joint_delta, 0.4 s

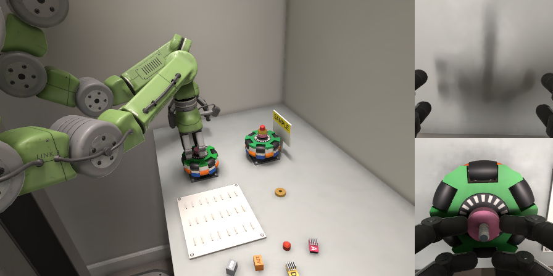R joints -48 -15 73 46 132 131 -90, 366 114 73, 0 0 -100, 0 -100 0, 24, tips 18 -20 130, 18 20 131, -18 15 128, -18 -14 128. L joints 24 -33 73 69 127 140 103, 396 337 75, 0 0 -100, -100 0 0, 113, tips 18 65 147, 18 -65 147, -18 -65 147, -18 65 146. Torso joints 724. Base. Camera 293 -544 513, 15 85 -51, 97 -24 -10

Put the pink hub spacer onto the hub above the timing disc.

R499499501501500500500497t500500500i500500500m500500500r500499500 L500500500500500500500501t500500500i500500500m500500500r500501500 B500500500
